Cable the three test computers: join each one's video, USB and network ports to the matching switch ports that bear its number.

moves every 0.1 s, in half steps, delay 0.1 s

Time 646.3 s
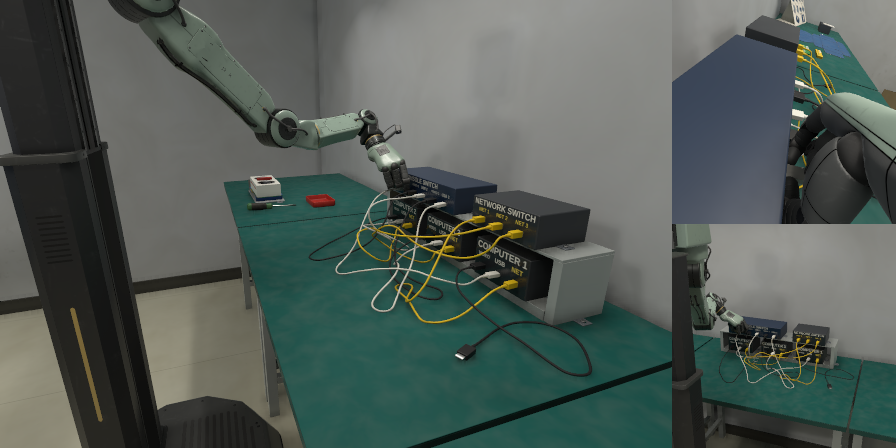C517 R554565541533594499515493401003t517542627i524573632m508554576r486552568e463514514

Rt500497500i500503499
R494500498500498500500t500495500i500504499
R487500495500494500500t501497500
R477502492500492500500t503499501i500501500m500499506r500498505
R472502490503490499500t504499501m500499507r500499506
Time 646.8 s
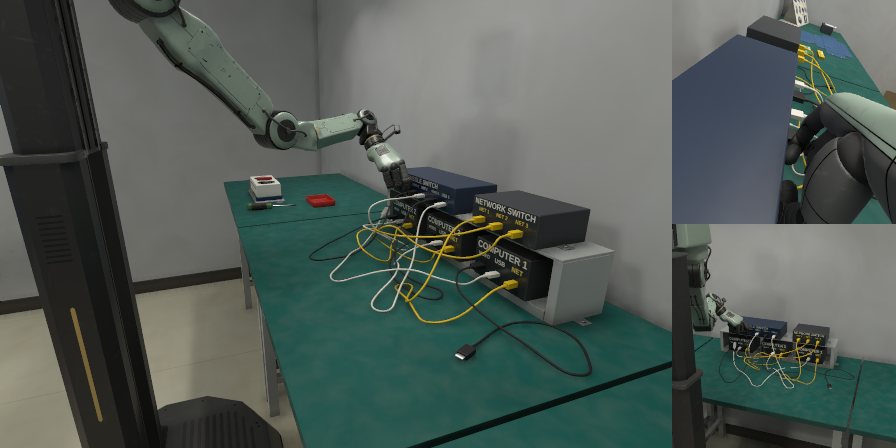C517 R553565541533594499517493402009t517537627i524577631m508554576r486552568e462516512

R474502488503490499500i500499500m500500507r500499506
R478502490501492498500t502499501m499500507r500499506
R487502495501496498500m499500506r500499505
R496502499t501500500m500500504r500499504
Rm500500502
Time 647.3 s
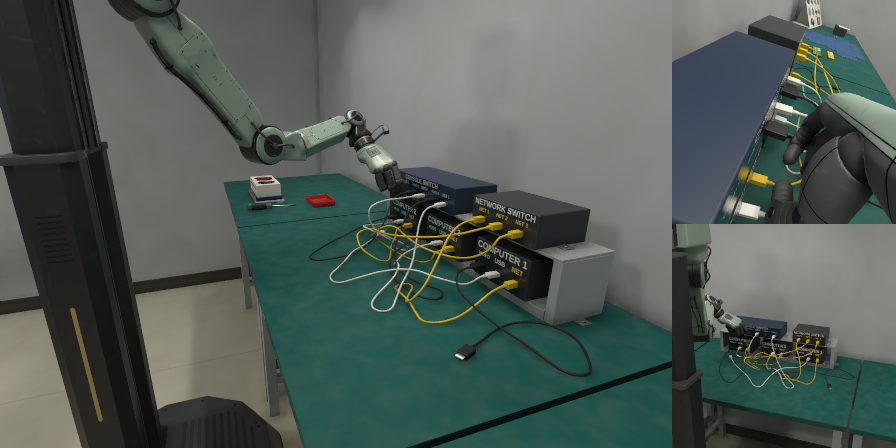C517 R547565539535594504524495403009t521536629i524577631m508553587r487549577e454524507

hold
R498500499t501501500i500498500m500500501r500500501
R481502495502496501500i500498499
R457506489504492501500t500503499i500496498m500500498r500500498
R435516480504486501500t500502500i500499500m500500501r500499500
